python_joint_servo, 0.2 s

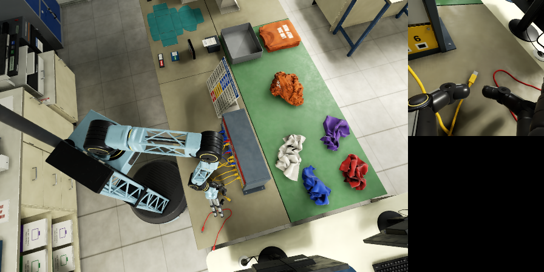R joints 67 85 -10 112 6 -60 94, 159 -603 53, 5 -71 -70, -96 -23 16, 21, tips 0 -23 158, 30 124 157, 0 21 160, -30 123 159. Torso joints 852. Camera -26 -639 1659, 30 22 -93, 48 -88 -5
arm.servo_j([1.164, 1.483, -0.172, 1.956, 0.112, -1.047, 1.638])
arm.gripper.move(0.021)
arm.move_thumb(0.000, -0.023, 0.158)
arm.move_index(0.030, 0.124, 0.157)
arm.move_middle(0.000, 0.021, 0.160)
arm.move_ring(-0.030, 0.123, 0.159)
torso.move(0.852)

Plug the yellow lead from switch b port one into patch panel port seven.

arm.servo_j([1.164, 1.483, -0.170, 1.956, 0.118, -1.046, 1.638])
arm.move_thumb(0.000, -0.024, 0.158)
arm.move_index(0.030, 0.125, 0.157)
arm.move_middle(0.000, 0.021, 0.159)
arm.move_ring(-0.030, 0.125, 0.156)
